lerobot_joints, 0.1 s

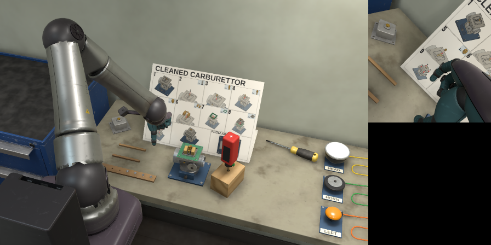R joints -30 54 -41 114 -56 -39 64, 544 23 122, 0 2 -100, 97 23 0, 46, tips 15 5 123, 15 89 124, 6 43 74, -10 40 66, -21 39 60. Torso joints 808. Base. Camera -445 -399 1097, 72 23 -65, 30 -95 0
{"j1.pos": -30.3, "j2.pos": 54.2, "j3.pos": -40.8, "j4.pos": 113.6, "j5.pos": -56.3, "j6.pos": -39.0, "j7.pos": 63.8, "grip.pos": 48, "thumb_x.pos": 15.5, "thumb_y.pos": 4.8, "thumb_z.pos": 122.7, "index_x.pos": 15.1, "index_y.pos": 88.9, "index_z.pos": 123.6, "middle_x.pos": 6.3, "middle_y.pos": 43.2, "middle_z.pos": 73.7, "ring_x.pos": -9.7, "ring_y.pos": 40.4, "ring_z.pos": 66.1, "little_x.pos": -21.1, "little_y.pos": 38.8, "little_z.pos": 59.8, "t1.pos": 808.1, "forward.pos": 0.0, "left.pos": 0.0, "turn_left.pos": 0.0}

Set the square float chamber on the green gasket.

{"j1.pos": -34.0, "j2.pos": 57.0, "j3.pos": -37.2, "j4.pos": 106.3, "j5.pos": -58.2, "j6.pos": -35.6, "j7.pos": 66.0, "grip.pos": 48, "thumb_x.pos": 15.8, "thumb_y.pos": 5.4, "thumb_z.pos": 122.2, "index_x.pos": 15.2, "index_y.pos": 89.5, "index_z.pos": 123.9, "middle_x.pos": 6.3, "middle_y.pos": 43.0, "middle_z.pos": 73.2, "ring_x.pos": -9.7, "ring_y.pos": 40.5, "ring_z.pos": 65.8, "little_x.pos": -21.1, "little_y.pos": 39.2, "little_z.pos": 59.3, "t1.pos": 808.8, "forward.pos": 0.1, "left.pos": 0.0, "turn_left.pos": 0.0}
